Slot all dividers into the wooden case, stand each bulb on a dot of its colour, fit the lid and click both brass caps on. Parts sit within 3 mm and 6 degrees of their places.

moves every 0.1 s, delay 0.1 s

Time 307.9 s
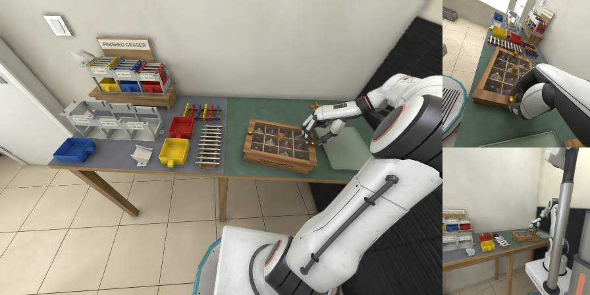C551 R596636369489598486413497549012t520550676i534583678m509584673r485561579l469560572e570548290

R500503501493500501500
R499504500494500501500
R499504499496500500500t504514496m500502503
hold
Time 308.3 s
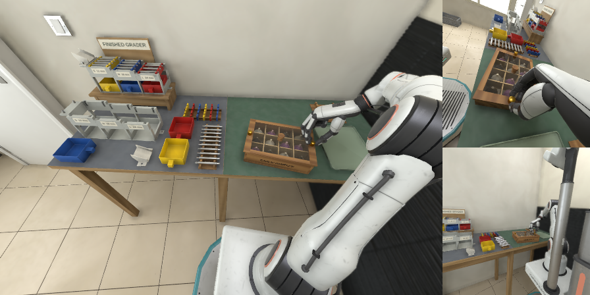C551 R596636369488597480413499549012t520550676i534583678m509582672r485561579l469560572e572550293

hold
R500503499497499500500t504518494i498491496m500502503
R500503499495499500500t505519494i498490496
R500502500495500501500m500501503
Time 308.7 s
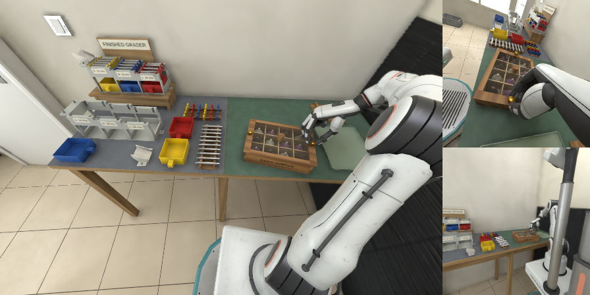C551 R596636369488597477412500548011t520550676i533583678m509582673r485561579l469560572e572551295

R500502499496500501500
R499502499497500500500
hold
hold
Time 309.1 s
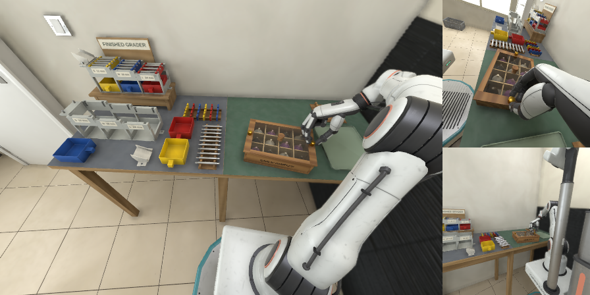C551 R596636369487596475412501548010t520550676i534583678m509581673r485561579l469560572e573552296

R500502499497500500500
R500502499495500500500
R499502499494500501500
R499502499494500501500
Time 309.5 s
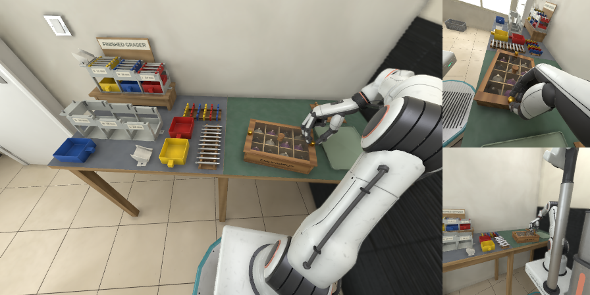C551 R596636369487595471412502547010t520551676i534583678m509581673r485561579l469560572e574554298

hold
hold
hold
R499502498496500500500
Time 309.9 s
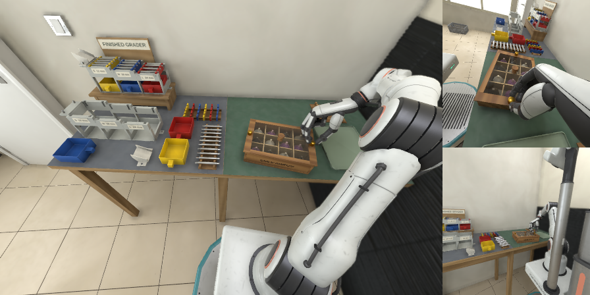C551 R596636369486594468412503547010t520551676i534583677m509581673r485561579l469560572e574555299

R499502499494500500500
R499502499494500501500t507518494i498489496m500503503
R499502498494500501500
hold
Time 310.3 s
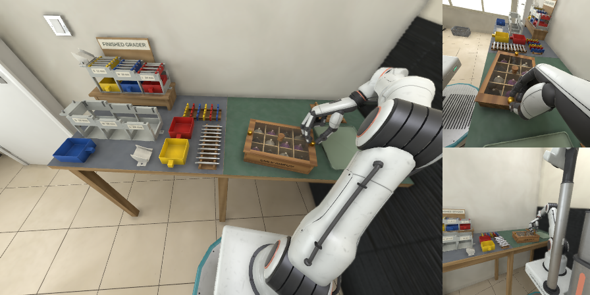C551 R596635370485591462412505546010t520551676i534583677m508581673r485561579l469560572e576557302

hold
R499502497
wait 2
Rt504509497i499494498m500502501
Rt500499500i500499500m500499500
Ri500501500m500501500
Rt500499500i500502500m500502501
Rt501499500i500503500m500504501
Rt501498500i500503500m500505501
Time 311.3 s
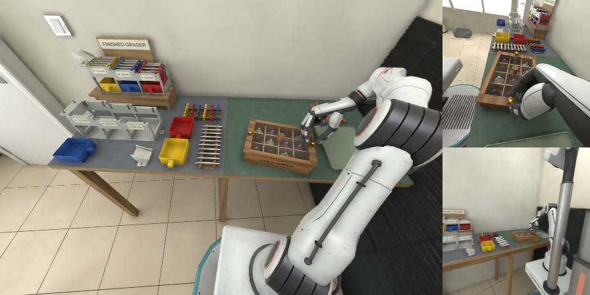C551 R596636369485591461412505546013t519548676i534585678m508581672r485561579l469560572e576558302

Rt501496500i500503500m500507502
Rm500507502
Rt500498500m500507503
Rm501507503r501500500l499500500
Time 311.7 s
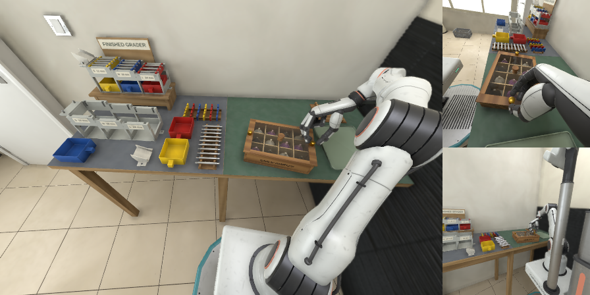C551 R596636369485591461412506546020t519545676i534588678m508584672r485561579l469560572e576558302

R499501498502500500500t500501500m501507503
R499501497506500499500m501508504
R499500496511501498500m500508504
R499500494516502497500r499500500l501500500
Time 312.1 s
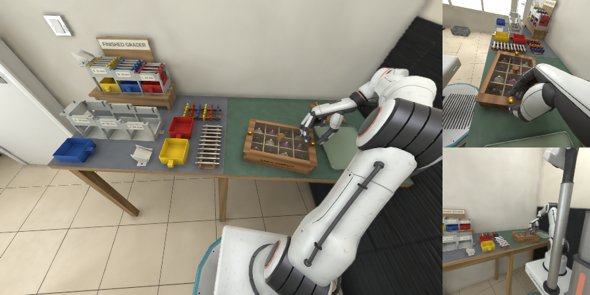C551 R596636369486594469412503547020t519546676i534588678m509586673r486561579l467559572e574554298

R499500493519502497500
R499500493520501496500
R499500495518501497500m500504502
R499500496514501498500m500502501
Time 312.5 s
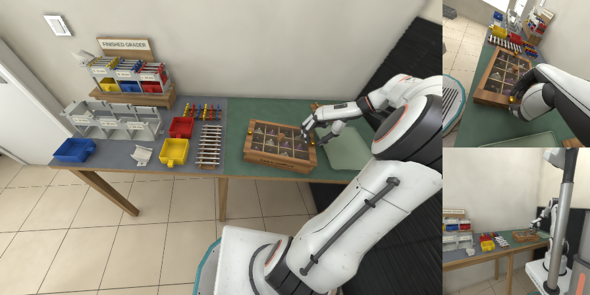C551 R596636368491600496413494549023t519546676i534588678m509592676r485561579l468560572e567545286

R499500497508501498500t502503501i500497501m500501503r500496514l502496513
R500499498503500499500m500500503
Rt502503500i500495500m500498501
R500500499500500500500t501499500i500493500m500494500
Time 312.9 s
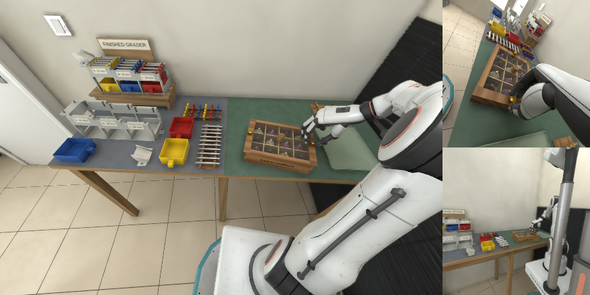C551 R596636368492600504413491549020t521548677i534586679m509592678r486557593l470555584e565543283

Ri500493500m500494500
Rt501500500i500498499m500499500
Rt502512497i499495498m500497498r500500499l501500498
Rt503522493i498491496m500492496r500500496l501500496
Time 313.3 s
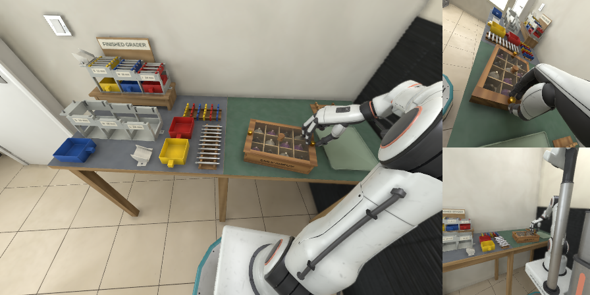C551 R596636368492600504413491549018t521547677i534583679m509589678r486557593l470555584e565543282

Rt503528490i497486495m499488494
Rm499487494r500500496l501501496
Ri497486495m499486494r500501496l501501496
Rr500501496
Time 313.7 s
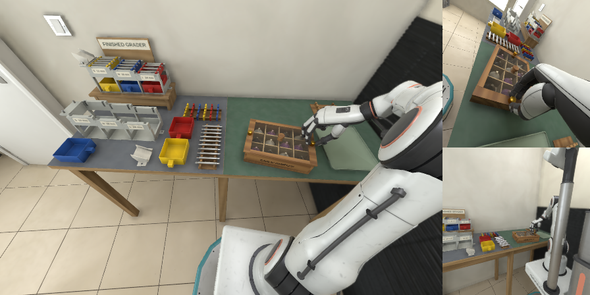C551 R596636368492600504413491549015t519550676i534582678m509590678r486557588l470556579e565543283

Rr500501496l500501497
Rt505525491r500501496l500501497
hold
R500500500498500500500t506525491r500501496l500501497
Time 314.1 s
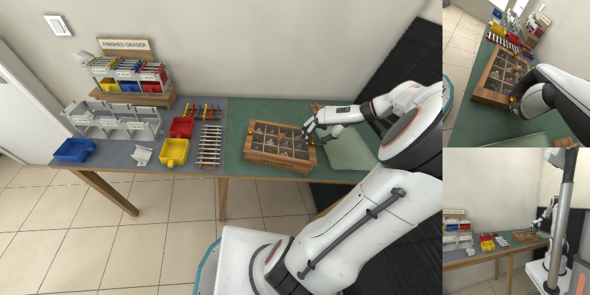C551 R596636368492600504413491549014t519550676i534582678m509589678r486558583l470558575e565543283

R500501501494500500500
R500501501491500500500
R501501501490500501500r499502499l500501499
R501502501492501501500
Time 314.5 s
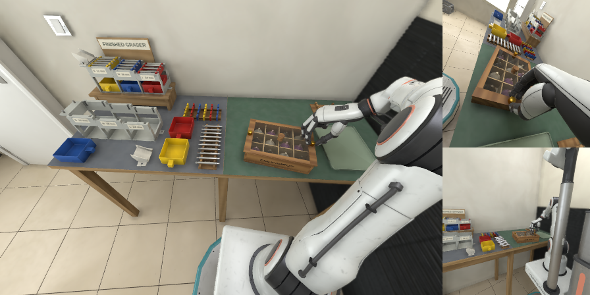C551 R596636369490599494413494548014t519550676i534582678m509589677r486559580l469559573e568546287

hold
hold
hold
R501502499496500499500
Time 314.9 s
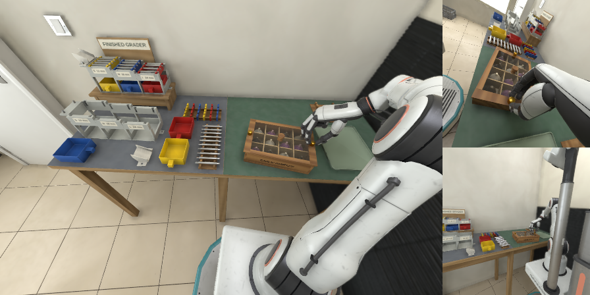C551 R596636369489599492413494549014t519550676i534581678m509589677r485560580l469559573e569547288

R501502499494500500500
R501502499493500500500t507526491r500501499
R501502499493500500500
R501502499494501499500
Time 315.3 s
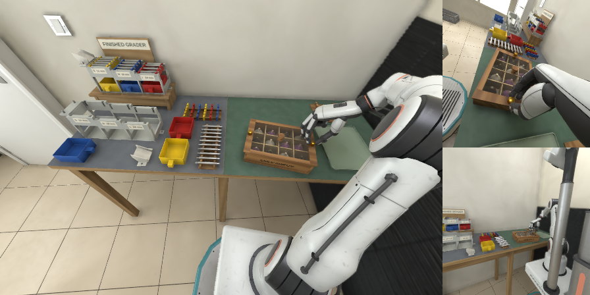C551 R596636369488598485412496548014t519550676i534581678m509588677r486561580l469559572e571549291

hold
hold
R501502498496500499500
R501502498493500500500
